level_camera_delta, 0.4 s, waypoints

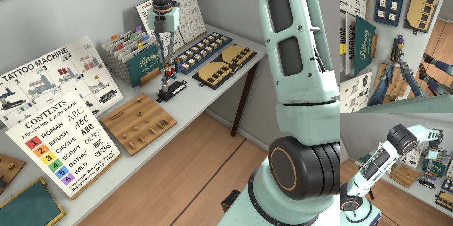R -39 483 697, 0 100 0, 96 0 -27, 22. Base. Camera 682, -4 76 65, 100 5 0

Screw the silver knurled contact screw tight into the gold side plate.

R500500500500500500478 B500500500
